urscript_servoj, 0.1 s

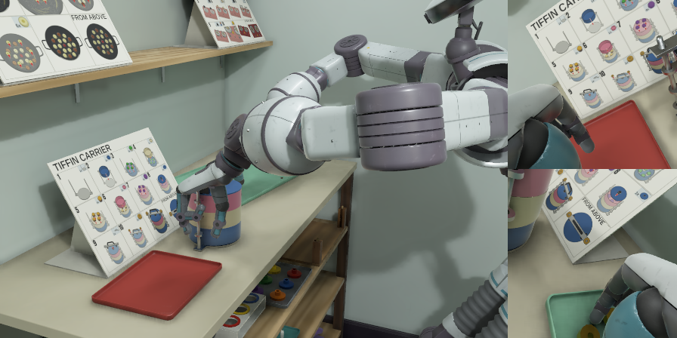R joints 124 47 -123 102 63 -30 44, 765 -169 25, -1 1 -100, 87 50 0, 23, tips 22 28 153, 23 88 155, 8 54 93. L joints 135 69 -121 122 54 -56 67, 673 314 136, 0 1 -100, -100 0 0, 28, tips 21 -25 153, 22 -91 155, 9 -54 93. Torso joints 457. Base. Camera 280 1416 635, 23 -93 -29, -97 -24 1
servoj([2.1661, 0.8170, -2.1543, 1.7830, 1.0989, -0.5316, 0.7594]) # right
rq_move(206) # right
set_thumb([0.022, 0.028, 0.153]) # right
set_index([0.023, 0.088, 0.155]) # right
set_middle([0.008, 0.054, 0.093]) # right
servoj([2.3584, 1.1984, -2.1170, 2.1349, 0.9371, -0.9815, 1.1705]) # left
rq_move(196) # left
set_thumb([0.021, -0.025, 0.153]) # left
set_index([0.022, -0.091, 0.155]) # left
set_middle([0.009, -0.054, 0.093]) # left
set_torso([0.457])
set_base([0.000, 0.000, 0.0000])

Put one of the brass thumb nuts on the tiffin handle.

rq_move(220) # right
set_thumb([0.022, 0.033, 0.153]) # right
set_index([0.023, 0.084, 0.155]) # right
set_thumb([0.021, -0.024, 0.153]) # left
set_middle([0.009, -0.054, 0.092]) # left
set_base([0.000, 0.000, 0.0002])
